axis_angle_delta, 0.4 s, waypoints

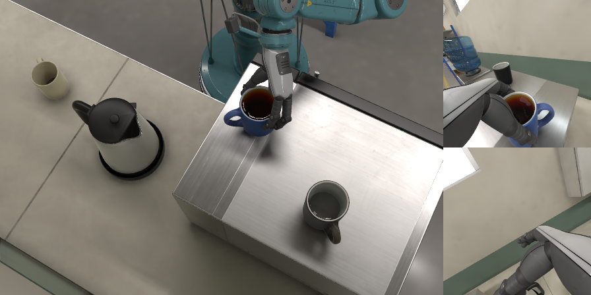R 505 -187 585, 45 81 -39, 85 -52 -11, 96, tips 15 -12 123, 21 106 124, 4 106 125. L 531 289 363, 44 -24 -87, -48 -88 0, 73, tips 15 -2 126, 21 -89 126, 4 -91 125. Camera 904 479 1312, -26 -21 -94, -48 87 -6

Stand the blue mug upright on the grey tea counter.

right position: 0.0 0.0 0.0
left position: 0.1 -0.3 0.8; rotation: 0.02 0.13 -0.99 0.5; gripper: 5.8; thumb: 0.2 -3.2 0.0; index: -0.1 2.6 -0.2; middle: 0.0 1.5 -0.2
